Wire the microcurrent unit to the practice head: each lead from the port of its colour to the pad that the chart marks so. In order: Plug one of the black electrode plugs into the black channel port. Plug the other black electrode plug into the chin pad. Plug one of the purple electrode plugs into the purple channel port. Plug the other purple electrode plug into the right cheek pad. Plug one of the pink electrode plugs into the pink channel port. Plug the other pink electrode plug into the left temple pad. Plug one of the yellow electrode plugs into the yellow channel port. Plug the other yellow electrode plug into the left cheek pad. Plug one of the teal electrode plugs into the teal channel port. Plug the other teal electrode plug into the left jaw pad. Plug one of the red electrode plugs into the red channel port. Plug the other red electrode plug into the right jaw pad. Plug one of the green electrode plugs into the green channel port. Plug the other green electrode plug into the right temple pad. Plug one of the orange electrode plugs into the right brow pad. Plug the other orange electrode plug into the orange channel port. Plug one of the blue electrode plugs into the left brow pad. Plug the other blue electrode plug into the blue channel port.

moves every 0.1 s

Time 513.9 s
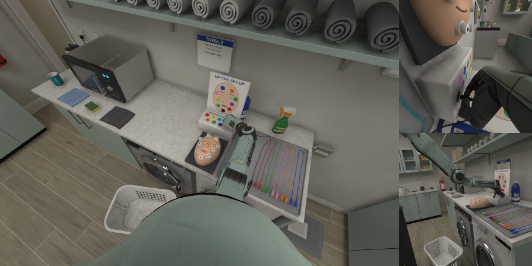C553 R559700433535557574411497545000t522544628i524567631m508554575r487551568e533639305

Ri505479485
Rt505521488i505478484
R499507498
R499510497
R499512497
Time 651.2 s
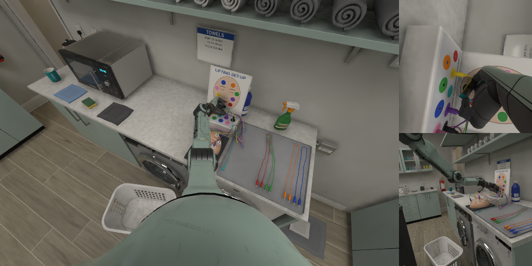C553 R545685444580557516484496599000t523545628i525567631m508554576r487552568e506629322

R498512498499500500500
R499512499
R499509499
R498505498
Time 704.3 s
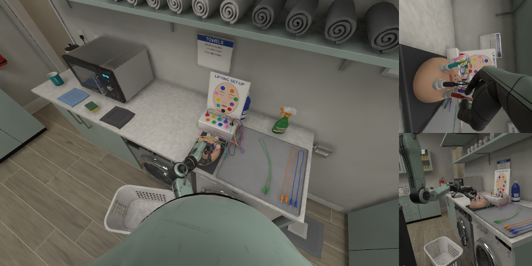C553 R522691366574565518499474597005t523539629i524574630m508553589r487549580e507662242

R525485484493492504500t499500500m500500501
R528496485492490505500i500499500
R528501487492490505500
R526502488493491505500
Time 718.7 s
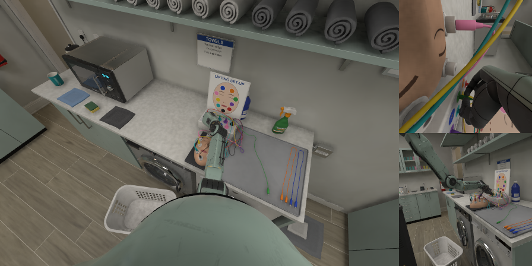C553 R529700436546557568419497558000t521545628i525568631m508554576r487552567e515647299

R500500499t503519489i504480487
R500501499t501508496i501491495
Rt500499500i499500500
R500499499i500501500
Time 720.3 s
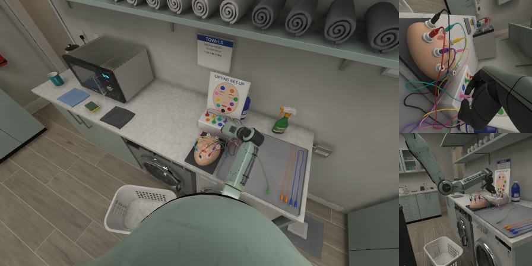C553 R554688397531581551415499553005t522539628i524574631m508552589r487548579e525654281

R530506458490498506500
R530506457490498505500
R529506458490497505500
R529507458490497506500
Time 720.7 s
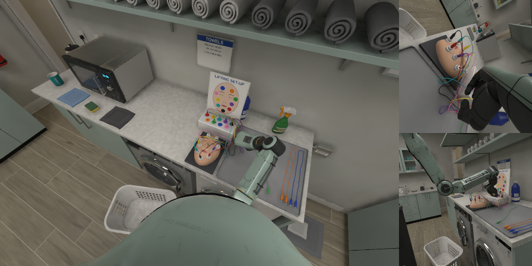C553 R567691377522589540413499550005t522539628i524574631m508553589r487548580e530654277

R530508458490498506500
R530509458490498505500
R530510458490498505500
R530510459490498506500
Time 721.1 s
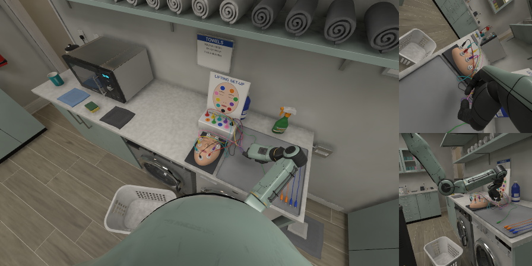C553 R579695358513595528412498547005t522539628i524574631m508553589r487548580e538652275

R529511459490498506500
R529513459490498505500
R529515460490497505500
R528516462490497505500
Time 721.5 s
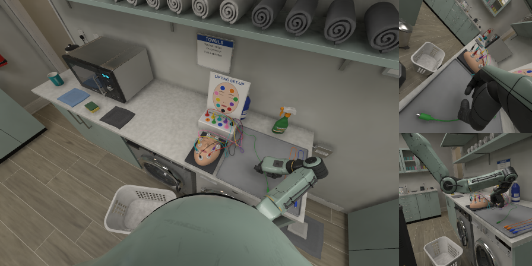C553 R592701339504599514410497544005t522539628i524574631m508553589r487548580e548649275

R523521470491498504500
R517524480493499503500
R509517491496499502500
R503506498
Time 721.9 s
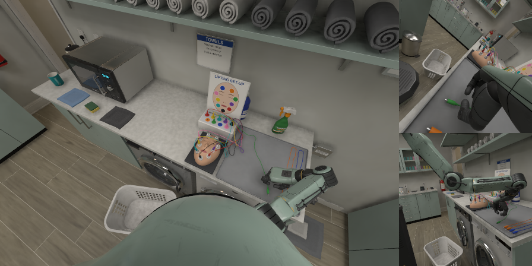C553 R599710329498600505409496542005t522539628i524574631m508553589r487548580e556644276

hold
hold
R500500500
R500502500t500498501i499501500
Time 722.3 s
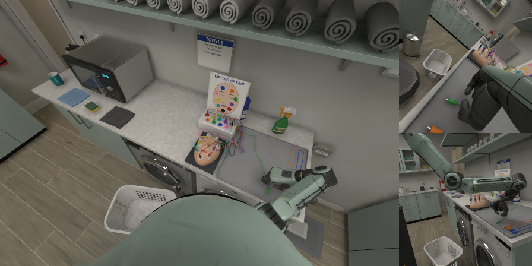C553 R599710329498600504409496542005t522539628i524574631m508553589r487548580e557644276

R500511499
R498520497t500498500
R498522496
R498521496
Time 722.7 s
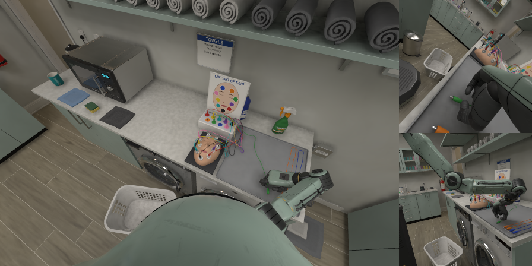C553 R599717328498600504409496542007t522537629i524575631m508553589r487548580e557643276

R499516498
R500512499
R500508500
R500506500
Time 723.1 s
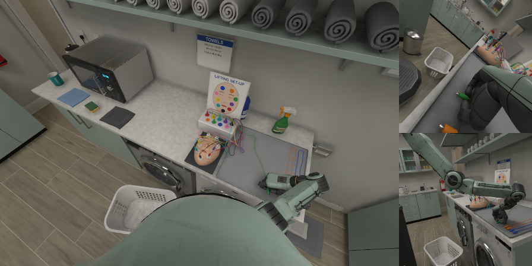C553 R599723328498600504409496542008t522537629i524575631m508553589r487548580e558642276

R499503500
hold
hold
Rt500502500i500499500
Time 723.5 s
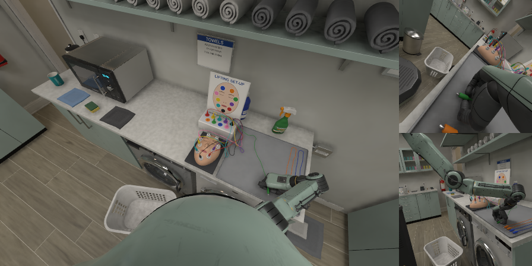C553 R599723328498600504409496542007t522537628i524575630m508553589r487548580e558642276

Rt500505500i500496500
hold
Ri500496501
Rt500502501i500496501
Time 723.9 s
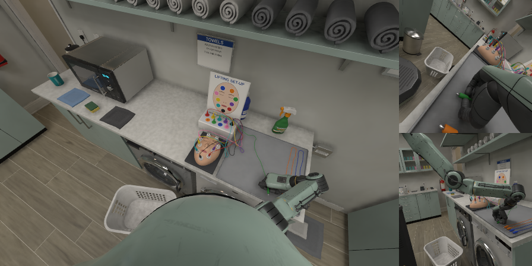C553 R599723328498600504409497542001t522542628i524571630m508553589r487548580e558642276

Ri500496501
Rt500499500i500500499
Rt500501498i500499498m500500498r500500498
Rt501502498i501498498m500500496r500500496
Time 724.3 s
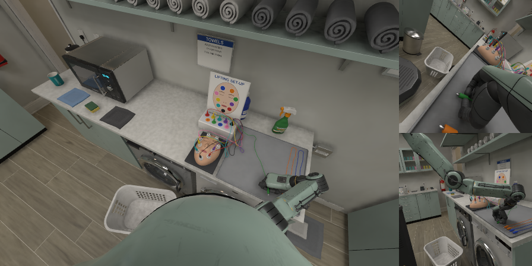C553 R599723328498600504409497542000t522542628i524570629m508553589r487548579e558642276

R500499500t501503499i501497499
R499494500m500500496r500500496
R499491500i500497500m500500496r500500497
R499489499t500503499r500500497
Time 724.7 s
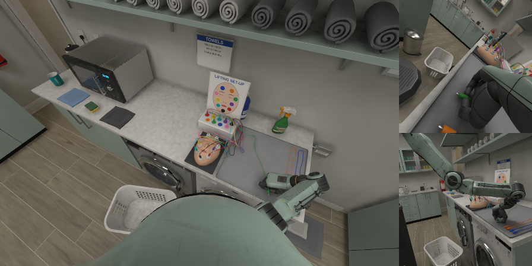C553 R598721328498600504409497542000t523543628i525569630m508553583r487549574e557643276

R500489500m501500496r500501497
R501490500t500504499i500496499m501500496r500501497
Rr500501497
R500499500i501496498m500500497r500501497
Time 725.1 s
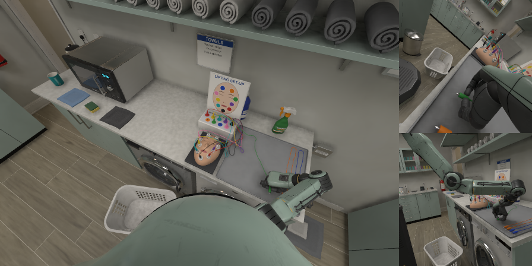C553 R599717328498600505409497542000t522543628i524569631m509553579r487550570e556644275

Ri501495498m500501497
Rr500501498
R498497501t501506498i501494497m500501500r500501500
R492487509504502499500t501513494i502488493m500500502r500500501
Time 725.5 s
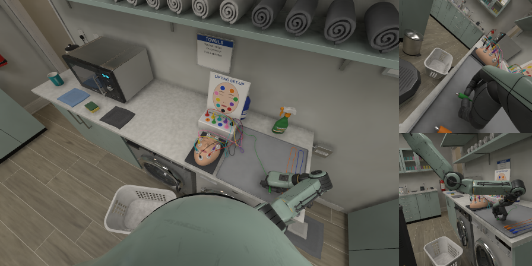C553 R598717328498600504409496542000t522543628i525568631m509554576r487551568e556644275

R484477518509503498500t503520489i504482488
R477472524512504498500t503521488i504481487m499500500
R473470528513504498500i505480487m500500499r500501499
R472471531513504498500t502519489i504480487
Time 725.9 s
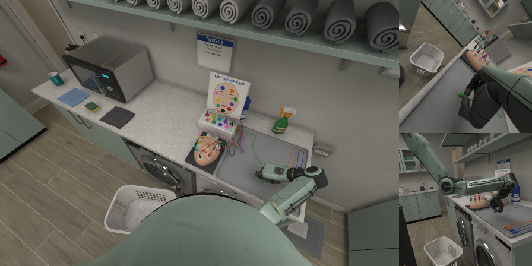C553 R590705339502598520412493546000t523545628i525568630m508554577r487551569e545651271

R472473532514504498500m500500499
R472474532514504498500
R471474533514504498500
R470475533514504498500
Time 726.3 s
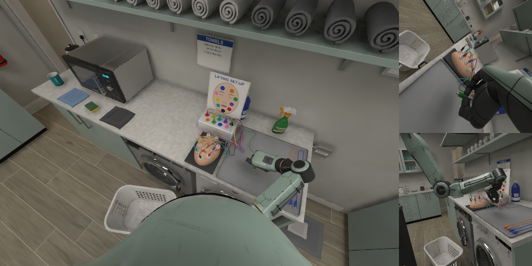C553 R577693354508592539414487550000t522545627i525568631m508554576r487552568e534656268

R469476533514504498500
R469478534514504498500
R469479534514504498500
R468481534515504498500
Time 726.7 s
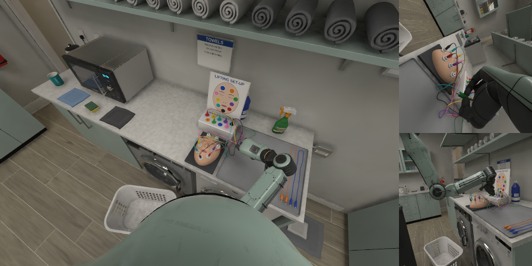C553 R564683369514582555417480552000t522545627i525568631m508554576r487552568e525658266

R467484535515504498500
R465489536514504498500
R465496535514504498500
R468513528513504498500
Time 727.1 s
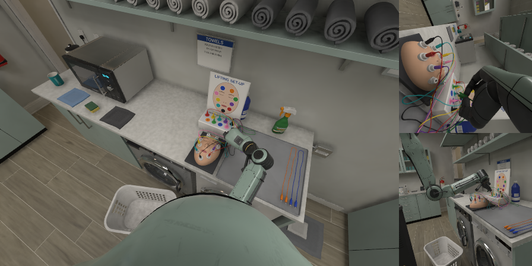C553 R549677386520569569419472552000t522545627i525568631m508554576r487552568e517660263

R472529520511504498500
R479537511507502499500
R487536505
R494524502
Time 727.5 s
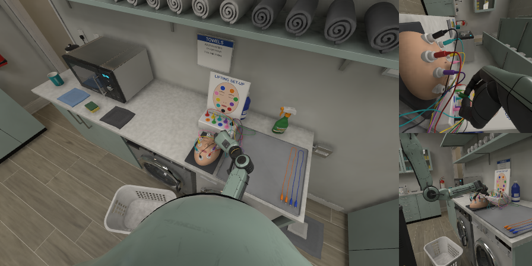C553 R540691392524561575421468552000t522545627i525568631m508554576r487552568e513661260

R498509500t503519490i504479486
R499501500
hold
hold
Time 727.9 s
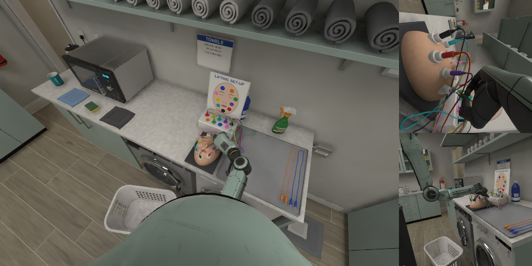C553 R539693392524561576421468551000t522545628i524568631m508554576r487552568e513661259

hold
hold
hold
R498507498
R497513498501500500500
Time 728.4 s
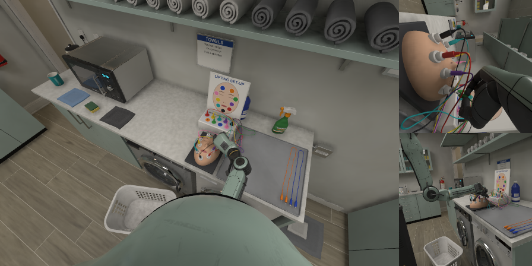C553 R539694392524561575421467551000t522545628i524568631m508554576r487552568e512661259

R497512499
R497508499
R498505498t503520489i505480487
R499503497
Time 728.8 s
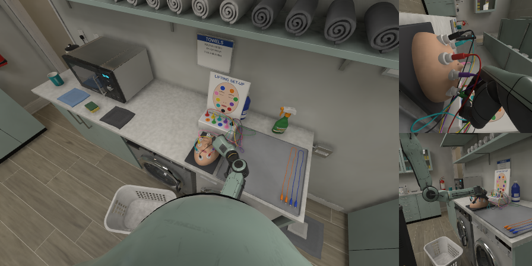C553 R538698391524560576421467551000t522545628i524568631m508554576r487552568e512661258

R499503496
R498504495
R496503493
R495503491
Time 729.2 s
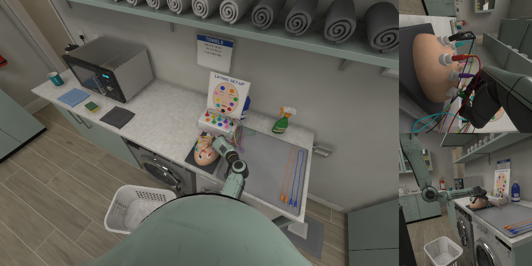C553 R537698390524560576421467551000t522546628i524568631m508554576r487552568e511661257

R494503490
R494502489
R494502489t505520488i505478487
R494502490
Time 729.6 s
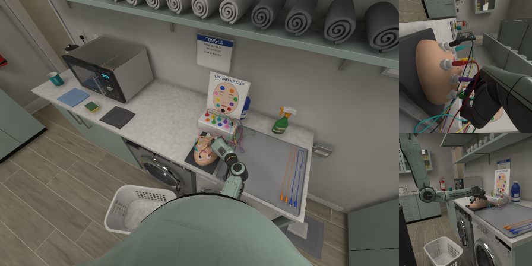C553 R536697387524560576421467551000t521545628i524569632m508554576r487552568e510662254

R497502496
R500502501t504522487i505477484
R500503501
R499502499
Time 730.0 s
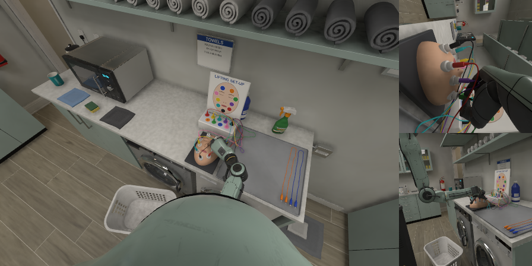C553 R535697387524560576421467551000t521545629i524568632m508554576r487552568e510662254

hold
hold
hold
hold
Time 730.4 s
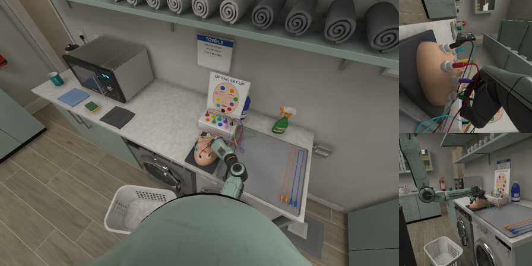C553 R535697387524560576421467551000t521545629i524568632m508554576r487552568e510662254

R499503499t505523486i505475483
R497506499t505523485
R496510499
R495514499t506524485
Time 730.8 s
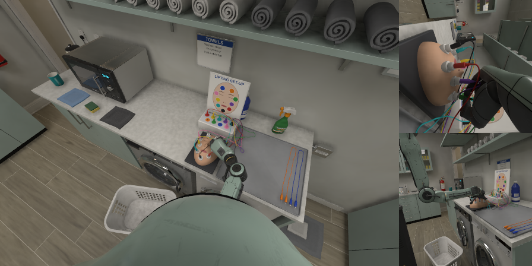C552 R535698387524560576421467551000t520546629i524569633m508554576r487552568e509662254

R495514500
hold
R495512500
hold
